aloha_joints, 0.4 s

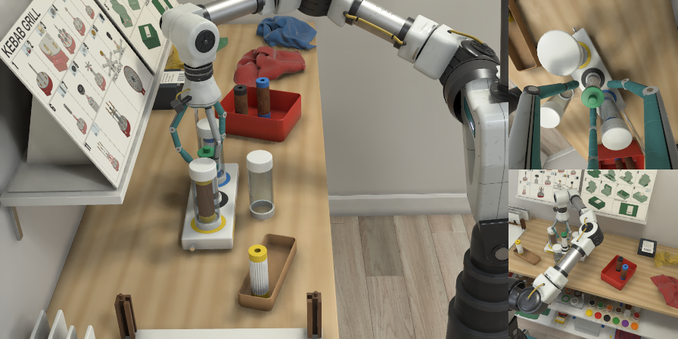R joints 121 26 -112 71 -66 88 -80, 633 -86 150, 0 0 -100, 51 -86 0, 64, tips 0 -39 199, 33 19 199, -33 19 199. Torso joints 270. Base. Camera 401 1331 1042, 8 -84 -54, -100 -6 -5
[2.120, 0.449, -1.947, 1.242, -1.150, 1.544, -1.397, 0.37, 0.000, -0.039, 0.199, 0.033, 0.019, 0.199, -0.033, 0.019, 0.199, 0.270, 0.000, 0.000, 0.000]

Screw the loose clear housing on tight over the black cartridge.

[2.147, 0.440, -1.933, 1.212, -1.134, 1.586, -1.411, 0.38, 0.000, -0.039, 0.199, 0.034, 0.020, 0.199, -0.034, 0.019, 0.199, 0.270, 0.000, 0.000, 0.000]
